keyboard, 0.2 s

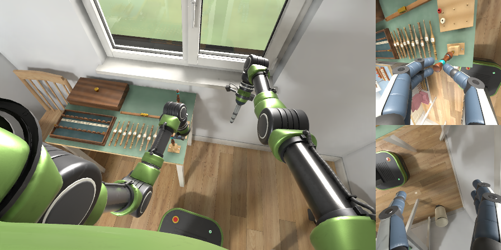R 244 747 532, 2 100 9, 43 -9 90, 126, tips 0 -75 146, 12 74 147, -12 74 147. L -80 845 431, -39 91 16, 83 42 -36, 17, tips 0 18 146, 12 -16 146, -12 -17 146. Camera 1034, 0 86 50, 100 0 0

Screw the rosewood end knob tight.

L> f1 w2 q20 x1
